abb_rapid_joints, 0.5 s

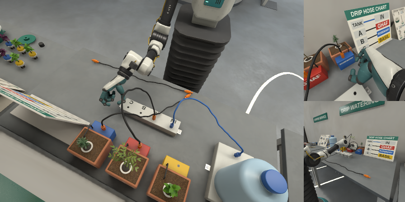R joints 16 8 90 -14 -47 80, 616 -316 101, 66 31 -69, 50 -86 10, 16, tips 17 25 106, 17 69 108, 7 44 74, -10 41 65, -21 39 59. Torso joints 365. Base. Camera 917 -115 681, -55 -7 -83, -26 96 9
MoveAbsJ [16.4,8.2,89.5,-13.7,-46.9,79.8], vmax, fine, tool0;
g_MoveTo 16.1;
Set_thumb [17.4,25.2,106.1];
Set_index [17.0,68.7,108.0];
Set_middle [6.7,43.9,74.1];
Set_ring [-10.2,41.0,65.3];
Set_little [-21.3,39.3,59.1];
Set_torso [364.6];
Set_base [0.0,0.0,0.0];

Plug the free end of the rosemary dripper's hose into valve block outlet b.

MoveAbsJ [-2.8,26.2,111.7,25.3,-45.8,51.1], vmax, fine, tool0;
g_MoveTo 16.8;
Set_thumb [17.6,24.5,106.3];
Set_index [16.8,68.7,108.0];
Set_middle [6.7,43.8,73.3];
Set_ring [-10.3,40.0,65.9];
Set_little [-20.7,39.3,59.9];
Set_base [-0.1,0.0,0.0];
